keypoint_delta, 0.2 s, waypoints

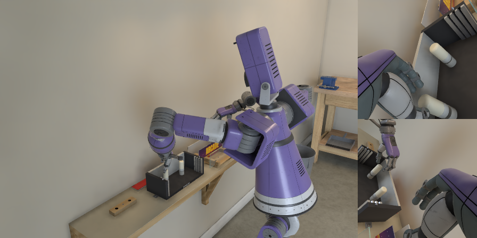R 202 678 1643, -35 93 14, -92 -31 -24, 44, tips 15 17 124, 24 76 125, 6 76 125, -10 40 66. L -91 829 1462, -20 96 18, -16 14 -98, 34, tips 15 -22 125, 23 -72 125, 6 -71 125, -10 -40 66. Base. Camera 941, -1 36 93, 100 3 0

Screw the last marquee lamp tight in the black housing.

R500500500503500500495498498t500500500i500500500m500500500r500500500 L499501499509502498489498499t500500500i500500500m500501500r500500500 B500500500
